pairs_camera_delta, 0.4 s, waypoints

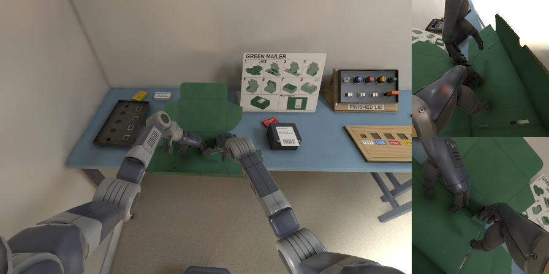R 69 62 815, -2 55 83, -20 -82 54, 57, tips 15 11 124, 21 82 125, 4 83 125, -13 84 122, -28 86 109. L -58 78 842, 0 65 76, -99 13 -11, 55, tips 16 -13 124, 21 -84 125, 4 -82 125, -12 -84 121, -27 -86 109. Base. Camera 1502, 0 -66 -75

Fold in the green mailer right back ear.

R: position x=-19 y=-6 z=+25 rotation rx=+1.8 ry=+3.5 rz=+4.6 grip=+1 thumb thumb_x=+0 thumb_y=+1 thumb_z=+0 index index_x=+0 index_y=+1 index_z=+0 middle middle_x=+0 middle_y=+0 middle_z=+0 ring ring_x=+0 ring_y=+0 ring_z=+0 little little_x=+0 little_y=+1 little_z=+0 | L: position x=-2 y=+12 z=+9 rotation rx=-0.5 ry=+0.0 rz=+0.2 grip=+2 thumb thumb_x=+0 thumb_y=+2 thumb_z=+0 index index_x=+0 index_y=+1 index_z=+0 middle middle_x=+0 middle_y=+1 middle_z=+0 ring ring_x=+0 ring_y=+0 ring_z=+0 little little_x=+0 little_y=+0 little_z=+0 | base forward=+0 left=+1 turn_left=+0.0
